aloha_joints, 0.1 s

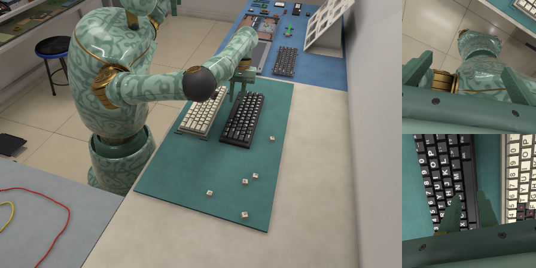R joints 130 22 -99 93 -121 128 -60, 549 -125 80, -4 -25 -97, -99 13 0, 26. L joints 157 43 -69 118 -89 146 -144, 300 176 293, 0 0 -100, 0 -100 0, 110. Torso joints 129. Base. Camera 479 -936 697, -5 71 -70, 100 7 0
[2.733, 0.751, -1.210, 2.061, -1.553, 2.547, -2.510, 1.00, 2.266, 0.388, -1.719, 1.619, -2.112, 2.238, -1.041, 0.24, 0.129, 0.000, 0.000, 0.000]

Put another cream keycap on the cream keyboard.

[2.732, 0.751, -1.210, 2.061, -1.553, 2.547, -2.510, 1.00, 2.291, 0.444, -1.796, 1.518, -2.123, 2.186, -1.235, 0.24, 0.129, 0.000, 0.000, 0.000]
